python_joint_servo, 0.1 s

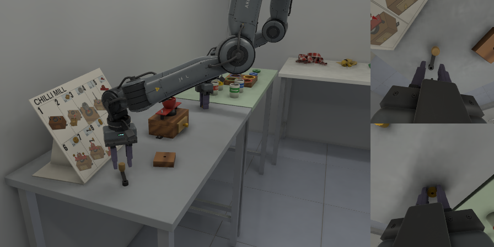R joints 0 10 -2 66 -24 -64 -23, 379 -296 14, 0 0 -100, 73 -68 0, 24. L joints -2 9 25 72 -30 -72 -45, 364 436 62, 0 0 -100, -74 -68 0, 34. Torso joints 743. Base. Camera -202 1199 581, 38 -84 -38, -91 -42 0
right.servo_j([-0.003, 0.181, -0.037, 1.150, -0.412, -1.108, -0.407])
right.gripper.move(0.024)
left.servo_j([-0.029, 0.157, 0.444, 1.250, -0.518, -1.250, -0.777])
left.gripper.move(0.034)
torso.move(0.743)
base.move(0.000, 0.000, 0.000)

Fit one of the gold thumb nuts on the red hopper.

right.servo_j([0.002, 0.194, -0.051, 1.147, -0.436, -1.103, -0.372])
right.gripper.move(0.000)
left.servo_j([-0.029, 0.156, 0.444, 1.252, -0.518, -1.252, -0.776])
